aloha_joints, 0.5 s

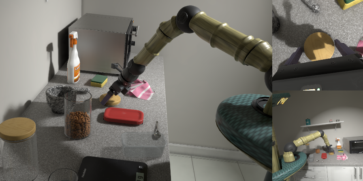R joints 1 72 12 77 15 1 142, 747 101 28, 51 20 -84, 38 -92 1, 110. Torso joints 869. Camera -216 863 654, 65 -63 -43, -66 -75 9
[0.025, 1.253, 0.215, 1.341, 0.256, 0.015, 2.476, 1.00, 0.869]

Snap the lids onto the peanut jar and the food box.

[0.025, 1.254, 0.215, 1.337, 0.256, 0.016, 2.475, 0.64, 0.869]
